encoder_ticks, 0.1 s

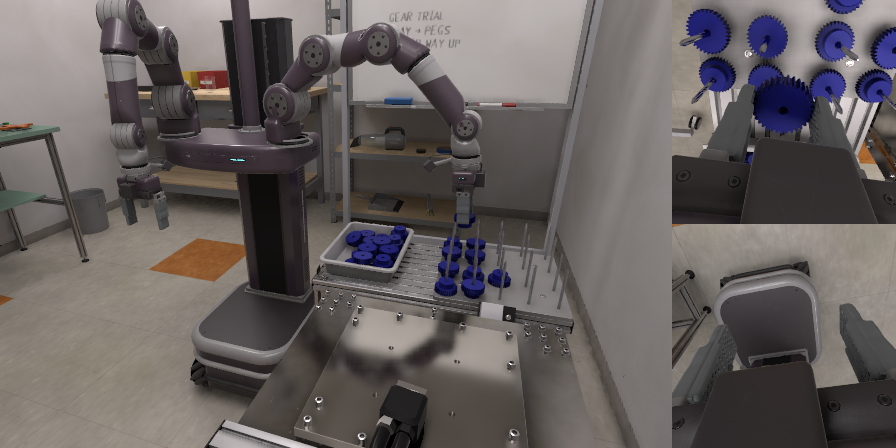R joints -17 18 40 112 0 10 16, 333 -106 131, 0 0 -100, 0 -100 0, 94. L joints 87 42 28 68 0 37 -3, 86 681 144, 0 8 -100, 99 -10 -1, 50. Torso joints 579. Base. Camera 1087 691 524, -87 -31 -39, -33 94 -2
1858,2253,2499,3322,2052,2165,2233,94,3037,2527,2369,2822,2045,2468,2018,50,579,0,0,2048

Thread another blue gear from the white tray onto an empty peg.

1858,2254,2499,3322,2051,2166,2235,94,3057,2652,2287,2680,2049,2550,1998,40,579,0,0,2048
